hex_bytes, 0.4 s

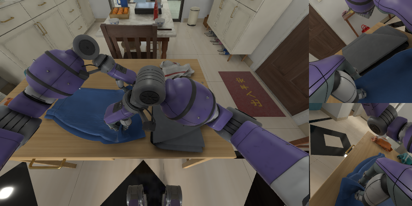R -113 368 153, 0 100 -1, -100 0 -1, 0, tips 16 44 122, 21 58 126, 2 57 125, -13 52 122. L -109 368 318, -1 100 0, -100 -1 -1, 1, tips 15 -41 123, 21 -58 126, 4 -57 125, -13 -52 122. Base. Head 0 54. Camera 1216, 0 81 58, 100 0 0

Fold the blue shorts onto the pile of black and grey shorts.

7FD7DE843800800800FFF8018107FD8008008008008008008008008007FF7E7839800800800FFF800800800800800800800800800800800800800800800800800
